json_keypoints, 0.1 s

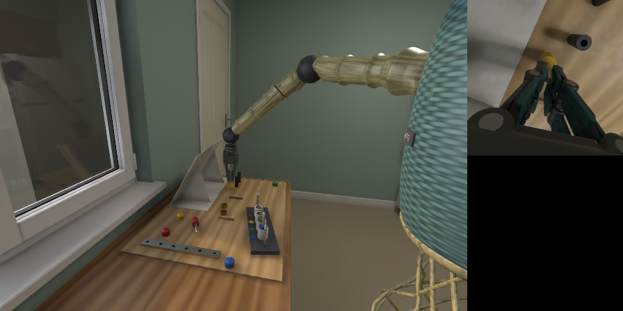R 825 -527 93, 0 0 -100, -92 -40 0, 9. Base. Camera 332 539 563, 39 -88 -28, -91 -41 1
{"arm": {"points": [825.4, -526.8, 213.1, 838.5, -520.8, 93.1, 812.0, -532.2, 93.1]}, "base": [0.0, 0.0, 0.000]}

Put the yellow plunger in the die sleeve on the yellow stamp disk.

{"arm": {"points": [807.8, -488.2, 227.9, 816.6, -484.1, 107.9, 798.3, -492.0, 107.9]}}
